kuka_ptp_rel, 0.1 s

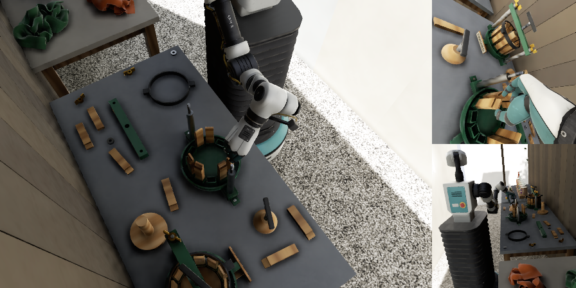R joints 43 -3 83 -42 -104 27, 546 -317 176, -24 -20 -95, 66 -75 -2, 21, tips 15 22 125, 15 72 126, 6 43 71, -10 39 62, -21 39 56. Torso joints 309. Base. Camera 974 -546 1104, -45 17 -87, 37 93 -1

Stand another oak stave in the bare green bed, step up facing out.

PTP_REL {A1 1.29, A2 3.94, A3 1.04, A4 6.49, A5 -1.94, A6 0.61}
GRIP(21.4)
